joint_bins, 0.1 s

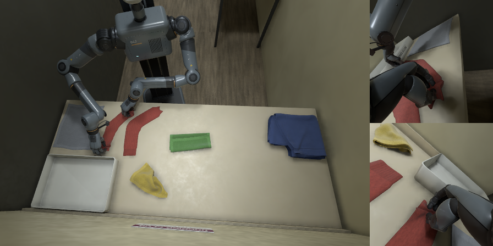R joints 7 72 -30 106 35 -49 57, 558 -418 15, 0 1 -100, 97 -24 0, 12, tips 18 38 119, 25 63 122, 6 69 122, -15 70 121. L joints 46 12 -81 106 27 -62 34, 337 -223 16, 0 1 -100, -35 94 1, 10, tips 19 -40 119, 25 -64 123, 6 -68 123, -15 -70 121. Torso joints 641. Base. Camera 1009 54 1196, -38 5 -92, 22 97 -4

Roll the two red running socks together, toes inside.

127 128 128 128 126 128 129 0 128 128 128 128 127 128 128 126 128 128 126 128 128 128 128 127 128 129 128 0 128 129 129 128 128 128 128 129 128 128 130 128 128 128 128 128
